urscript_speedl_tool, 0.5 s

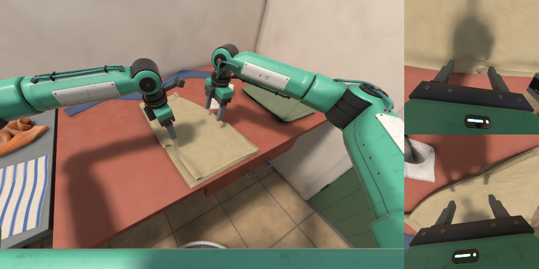R 45 425 501, -13 99 -8, 50 0 -87, 75. L -121 420 405, 11 99 6, 50 0 -86, 76. Base. Head 0 48. Camera 1311, 0 75 67, 100 0 0

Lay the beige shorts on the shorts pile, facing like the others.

speedl(in_tool([0.004, 0.001, 0.012, 0.00, 0.00, 0.00]), a=5) # right
rq_move(82) # right
speedl(in_tool([0.000, 0.001, 0.015, 0.00, 0.00, 0.00]), a=5) # left
rq_move(78) # left
set_base([0.000, 0.000, 0.000])
set_head([0.00, 0.00])
